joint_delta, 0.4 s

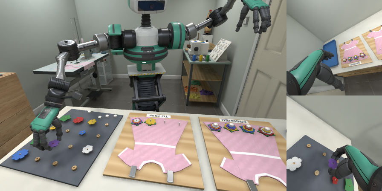R joints 89 61 -97 74 -122 49 -124, 634 -453 867, 3 -1 -100, 89 -45 4, 33, tips 15 23 125, 24 70 126, 6 71 125, -10 42 56, -22 42 51. L joints 17 110 19 103 106 -77 20, 446 396 1221, 0 0 -100, -100 0 0, 96, tips 15 12 123, 21 -106 124, 4 -106 125, -13 -107 122, -28 -104 102. Torso joints 247. Base. Camera 1083 -152 1264, -89 10 -45, 13 99 -3

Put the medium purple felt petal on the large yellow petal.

R503507489691395608684485t501513497i499494499m500496499r499502499l500500500 L500499499501499500500500 B500500500
